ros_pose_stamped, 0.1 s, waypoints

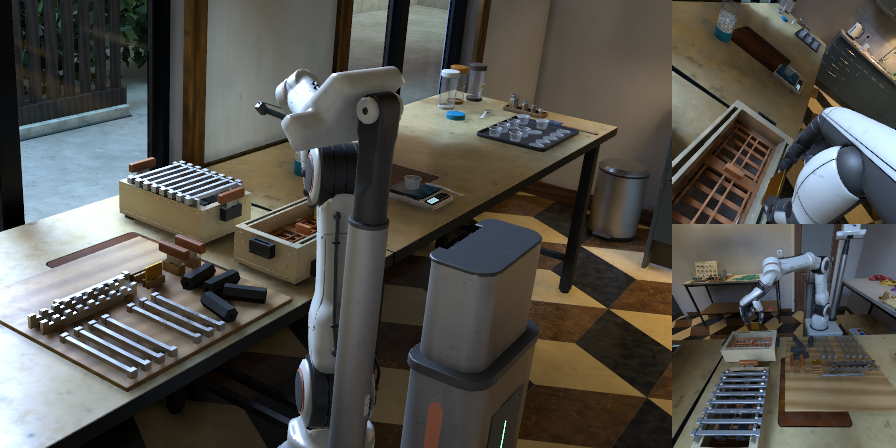R 441 -497 180, 0 1 -100, -2 -100 -1, 24, tips 21 36 176, 21 97 178, 9 64 89, -15 61 79, -31 60 72. Base. Camera -575 1061 867, 49 -79 -38, -83 -55 8
pose: {position: {x: 0.4414, y: -0.4968, z: 0.1799}, orientation: {x: -1.000, y: 0.012, z: 0.001, w: 0.006}}
gripper: {position: 0.0238}
thumb: {thumb_x: 0.0212, thumb_y: 0.0356, thumb_z: 0.1763}
index: {index_x: 0.0210, index_y: 0.0974, index_z: 0.1782}
middle: {middle_x: 0.0093, middle_y: 0.0642, middle_z: 0.0889}
ring: {ring_x: -0.0147, ring_y: 0.0613, ring_z: 0.0795}
little: {little_x: -0.0314, little_y: 0.0596, little_z: 0.0721}
base: {forward: 0.0000, left: 0.0000, turn_left: 0.000}

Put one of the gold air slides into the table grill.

pose: {position: {x: 0.3995, y: -0.5554, z: 0.1729}, orientation: {x: -1.000, y: 0.008, z: 0.002, w: -0.002}}
gripper: {position: 0.0086}
thumb: {thumb_x: 0.0216, thumb_y: 0.0505, thumb_z: 0.1733}
index: {index_x: 0.0228, index_y: 0.0837, index_z: 0.1747}
middle: {middle_x: 0.0093, middle_y: 0.0642, middle_z: 0.0888}
ring: {ring_x: -0.0150, ring_y: 0.0617, ring_z: 0.0791}
little: {little_x: -0.0307, little_y: 0.0595, little_z: 0.0721}
